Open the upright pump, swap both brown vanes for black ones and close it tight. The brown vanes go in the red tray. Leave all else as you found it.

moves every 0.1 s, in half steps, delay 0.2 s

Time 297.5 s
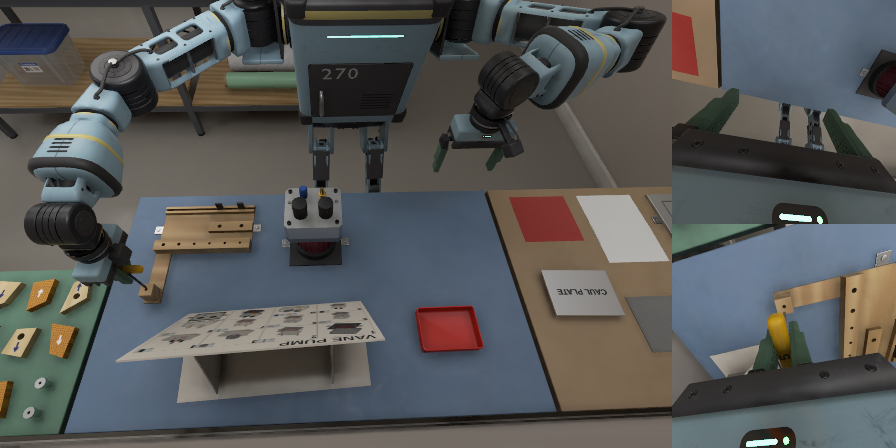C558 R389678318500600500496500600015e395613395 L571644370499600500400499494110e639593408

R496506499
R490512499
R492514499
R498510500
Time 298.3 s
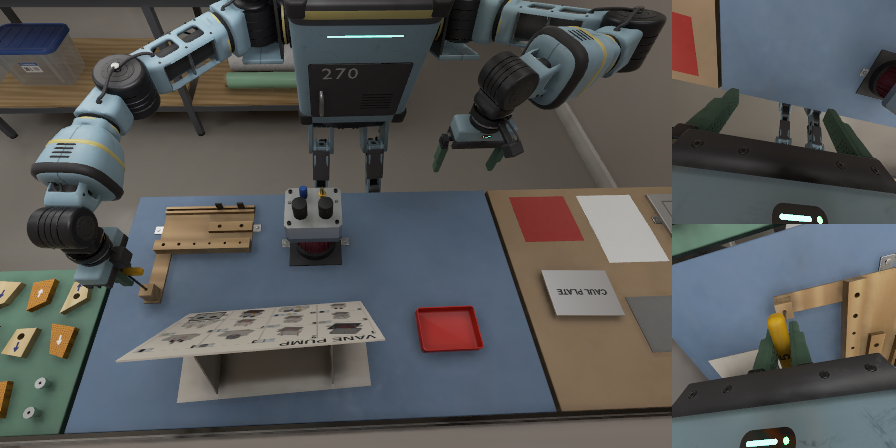C558 R388682318500600500496500600015e395615394 L571644370499600500400499494110e639593408

hold
hold
hold
R500510500
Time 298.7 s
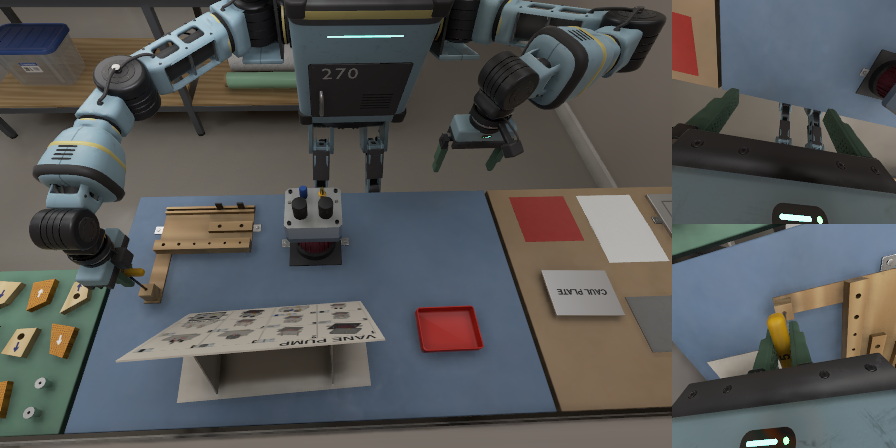C558 R388683318500600500496500600015e396615394 L571644370499600500400499494110e639593408

R500522500
R500530500
R500530498
R500528500
R502522500
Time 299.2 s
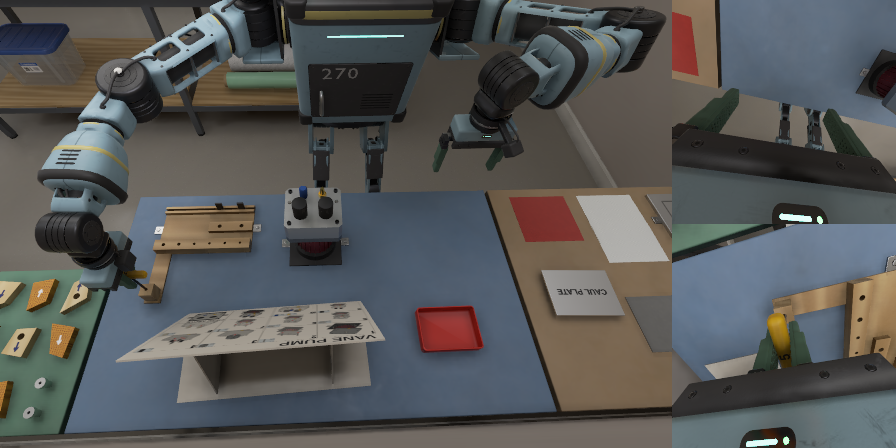C558 R388687318500600500496500600015e396618394 L571644370499600500400499494110e639593408

R502514500
R500506498
hold
hold
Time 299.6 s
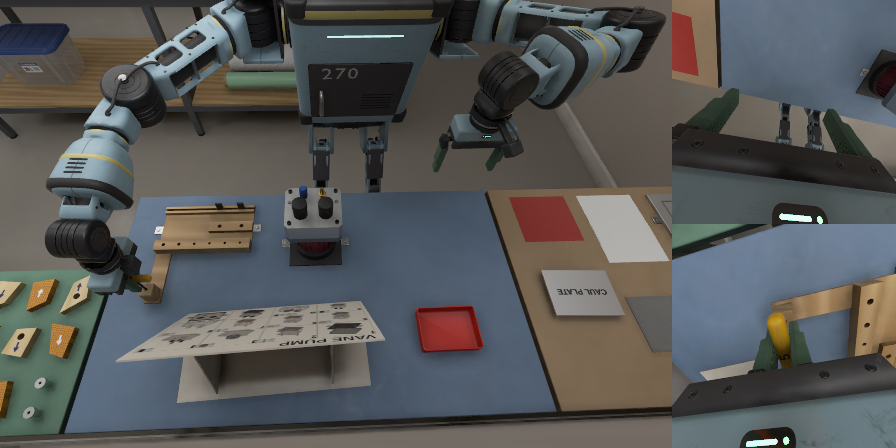C558 R388691319500600500496500600015e397620393 L571644370499600500400499494110e639593408

R502500500
hold
hold
R500500498500500498540 L492502499500484500500
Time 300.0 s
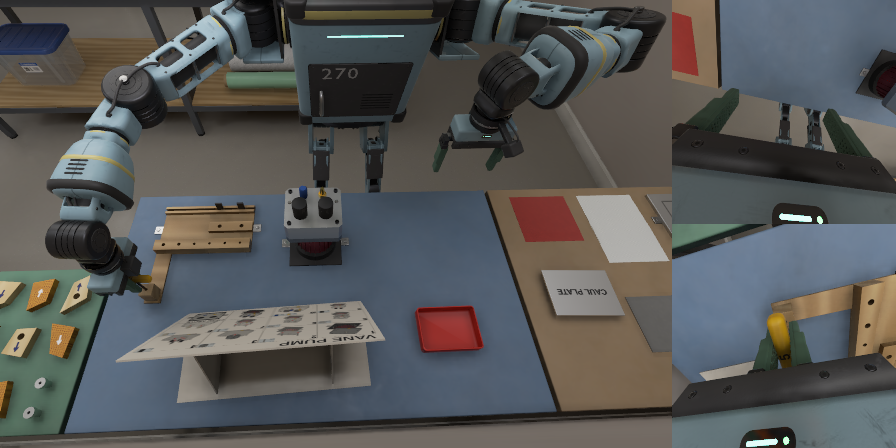C558 R388692319500600500496500600015e397620393 L571644370499600500400499494110e639593408

R500498498500500498540 L484504498500464500500
R500488500500500500540 L476504495498444500500
R498472502500500500540 L471504492498426500500e476482483
R498454502500500500540 L463506491498412498500
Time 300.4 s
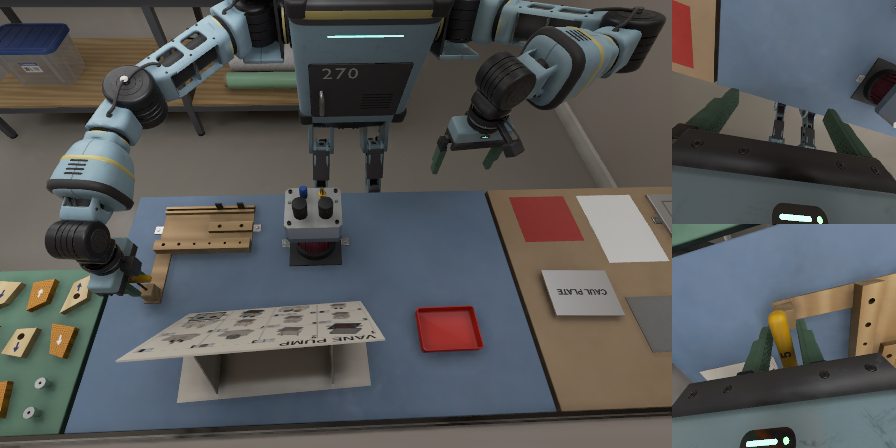C558 R388691318500600500496500600039e398620393 L569645370499600500402499482110e638593407

R502442502500500500540 L459506490498402498500
R509436505500500500528 L459508492498398498500
R519432511e481462518 L459506492496394497500e459480476
R532426516 L457508492498394498500e457476476
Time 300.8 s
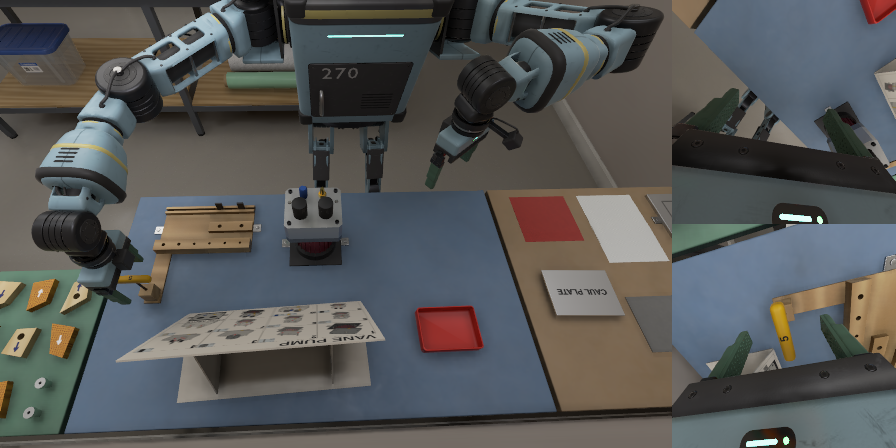C558 R388683318500600500496500600097e396616394 L562646368501600499431500428110e631590401

R541422522 L457506492498396498500
R551426527 L459508492498394498500
R560432530 L459506490498396498500
R572444536500498498500 L457508492500396500500e456484482
